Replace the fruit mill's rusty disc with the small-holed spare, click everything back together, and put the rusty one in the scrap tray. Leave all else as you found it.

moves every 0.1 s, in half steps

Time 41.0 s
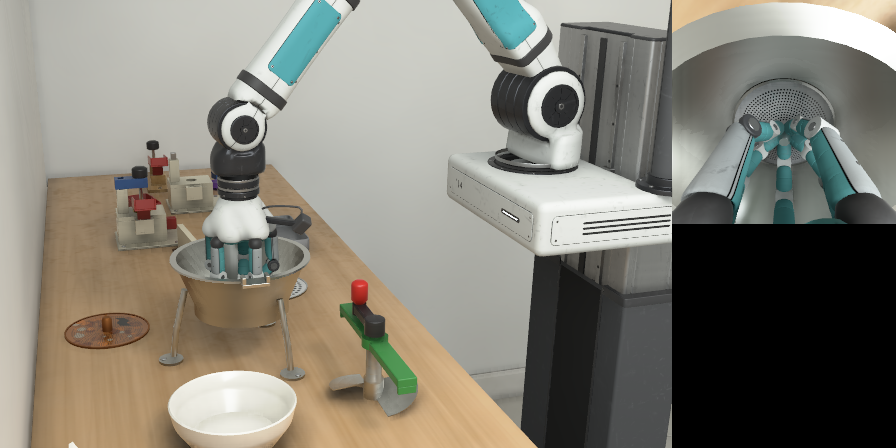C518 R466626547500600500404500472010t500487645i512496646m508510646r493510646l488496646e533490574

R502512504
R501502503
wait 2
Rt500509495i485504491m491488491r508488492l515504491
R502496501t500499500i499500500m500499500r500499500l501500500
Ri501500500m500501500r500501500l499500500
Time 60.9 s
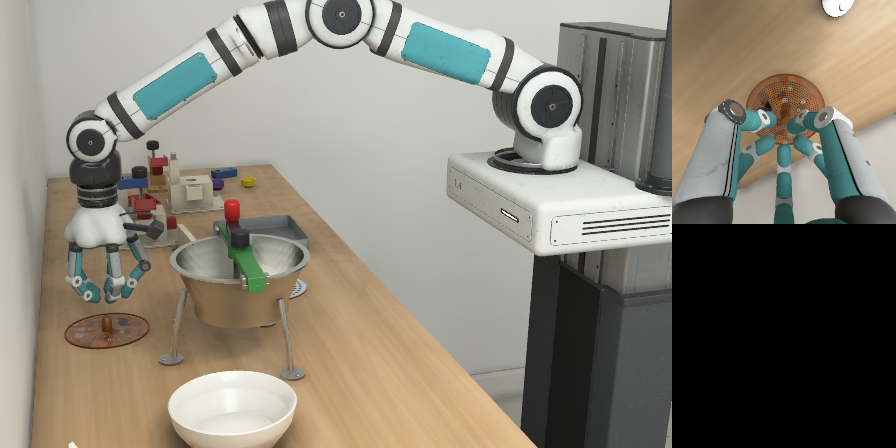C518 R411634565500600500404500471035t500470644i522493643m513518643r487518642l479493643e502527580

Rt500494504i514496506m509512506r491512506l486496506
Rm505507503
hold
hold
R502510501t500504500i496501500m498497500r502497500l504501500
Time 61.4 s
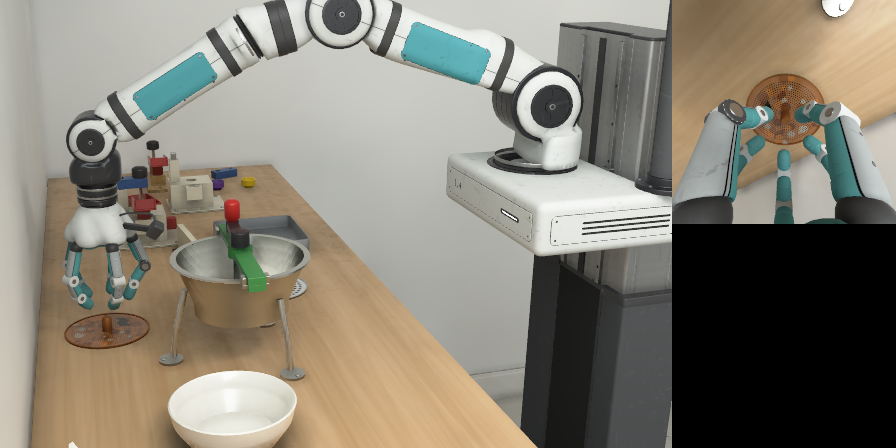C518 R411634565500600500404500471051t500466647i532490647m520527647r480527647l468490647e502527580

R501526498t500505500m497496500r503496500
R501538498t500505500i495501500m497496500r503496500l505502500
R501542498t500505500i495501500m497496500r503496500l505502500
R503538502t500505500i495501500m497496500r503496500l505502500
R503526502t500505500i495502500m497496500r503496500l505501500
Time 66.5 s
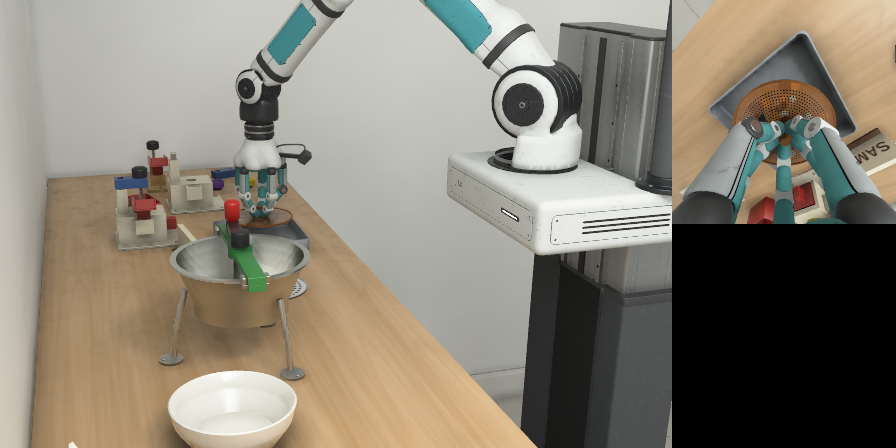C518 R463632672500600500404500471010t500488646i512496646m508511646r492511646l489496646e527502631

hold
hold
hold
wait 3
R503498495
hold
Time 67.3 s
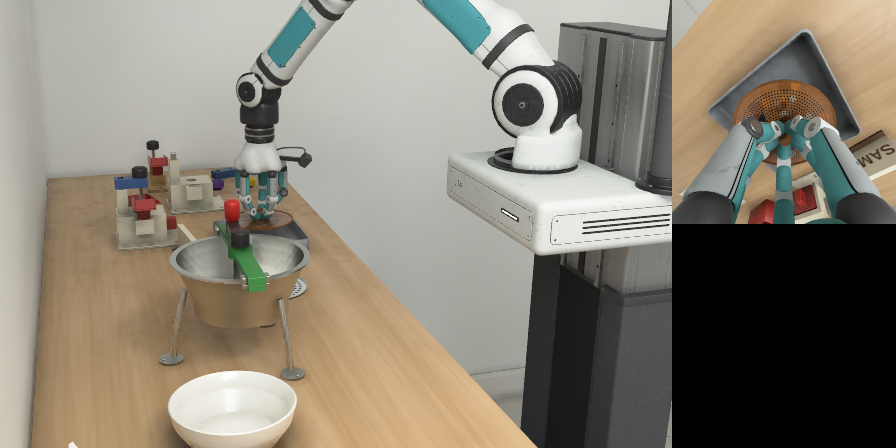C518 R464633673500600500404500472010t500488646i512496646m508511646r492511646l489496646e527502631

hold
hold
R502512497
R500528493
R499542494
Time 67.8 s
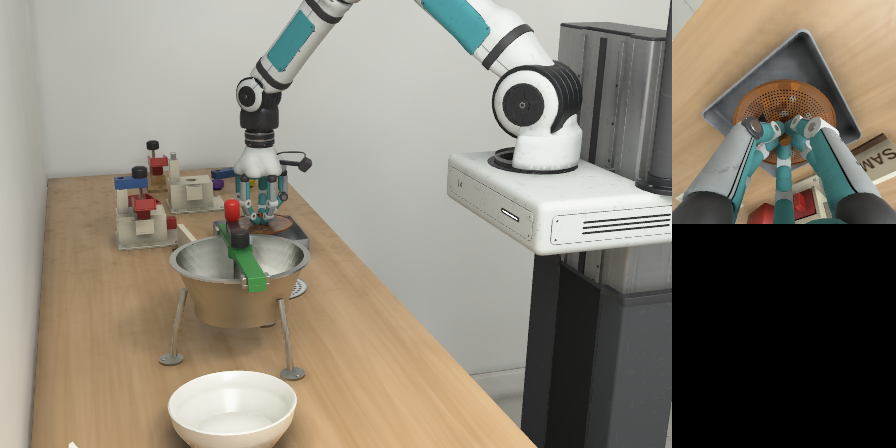C518 R463637672500600500404500471010t500488646i512496646m508511646r492511646l489496646e525504631

R499544497
R503538499
R503524499
R503510499
Ri474512480r518477478l527510479
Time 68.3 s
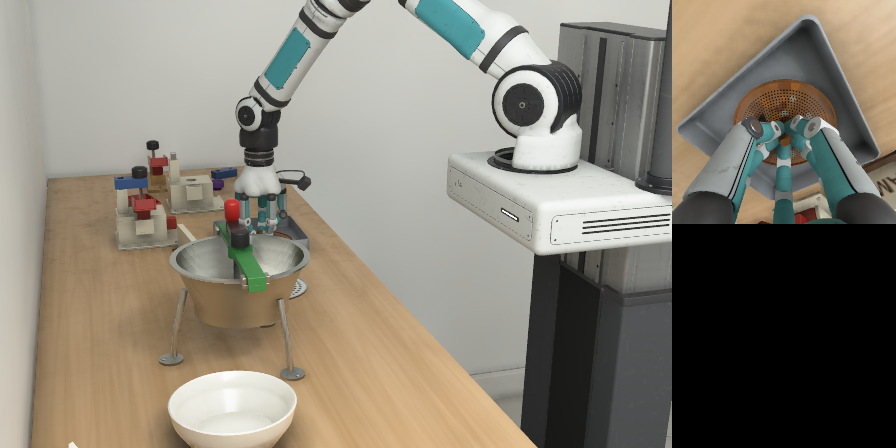C518 R463645672500600500404500471010t500488646i512496646m508511646r492510646l489496646e522509633

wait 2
Rt500510494i486507491m491486490r510488491l515506491
R503498499t500499500i499500500m500499500r500499500l501500500
Ri501500500m500501500r500501500l499500500
hold
Rt500500499i500500499m500500499r500500499l499500499
R501496498t500499499i501500499m501500499r500500499
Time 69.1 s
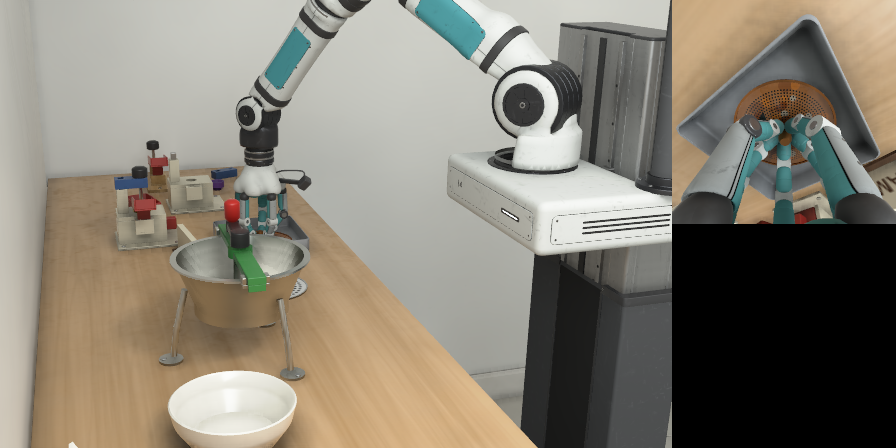C518 R463645672500600500404500471014t500486646i514495647m509513647r491512647l486496647e522508633

R501482498t500495499i504499499m503503499r497504499l495499499
R503460499t500490500i509497499m505507499r495508499l490497499
R503430499t500489501i511496500m507509500r493510500l488496500
R504410498t500489501i511496501m507510501r493510501l488496501
R501400498t500489501i511496501m507509501r493509501l489496501
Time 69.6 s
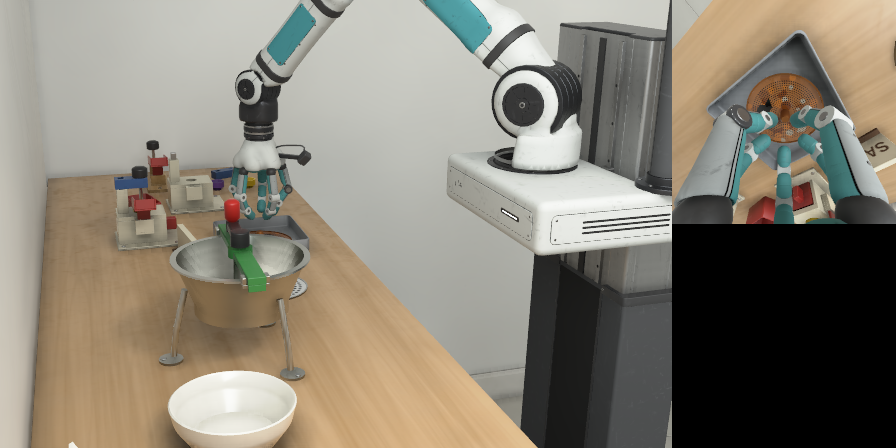C518 R463629672500600500404500472040t500473646i526491646m517523646r484523646l474492646e527501630

R503406499t500489500i511497500m507509500r493509500l489496500
R503426499t500491500i509497500m505507500r495507500l491497500
R503450499
R501474498
hold
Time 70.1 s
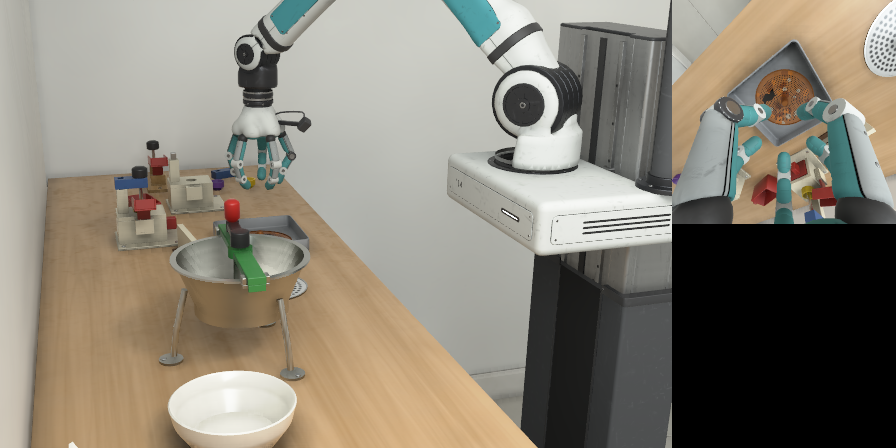C518 R463615671500600500404500471060t500462647i536488646m522531646r478530646l464488647e533494626

R503498499
hold
hold
hold
hold
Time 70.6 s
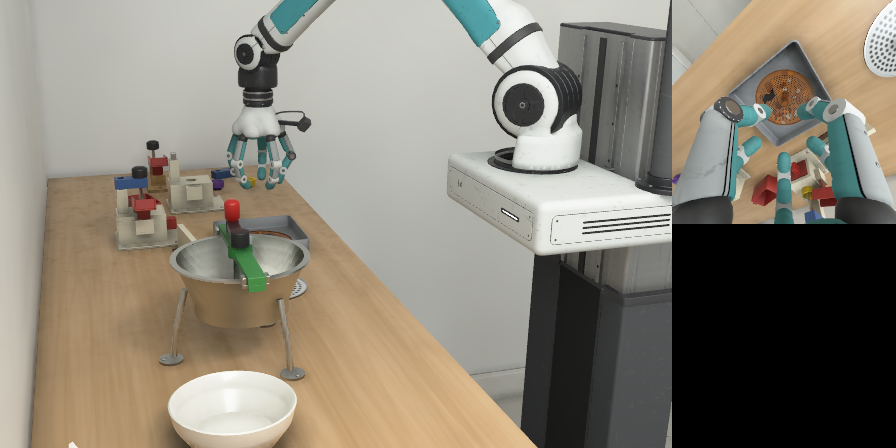C518 R463615672500600500404500471060t500462647i536488646m523531646r478531646l464488647e533494626

hold
hold
hold
hold
hold
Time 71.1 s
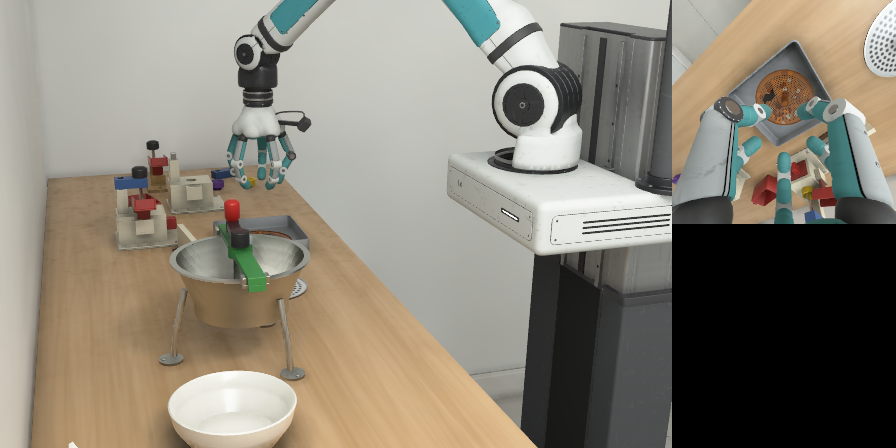C518 R463615672500600500404500471060t500462647i536488646m523531646r478531646l464488647e533494626

done
